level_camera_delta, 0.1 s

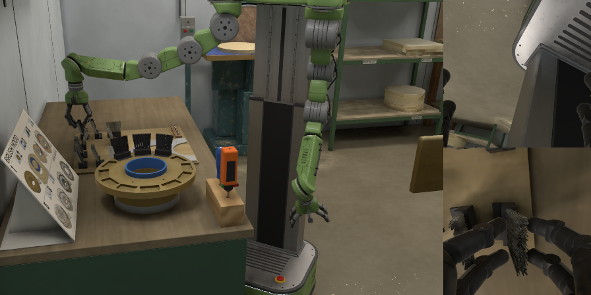R -588 663 1902, 0 100 0, -99 0 -16, 18, tips 18 -17 147, 18 17 147, -18 17 147, -18 -17 147. L 385 1021 1753, 23 85 48, -97 23 6, 126, tips 18 74 147, 18 -74 147, -18 -74 147, -18 74 147. Base. Camera 1577, 1 37 93, 100 -2 0

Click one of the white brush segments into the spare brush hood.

R501502500500500500499t500500500i500500500m500500500r500500500 L500500500 B500500500
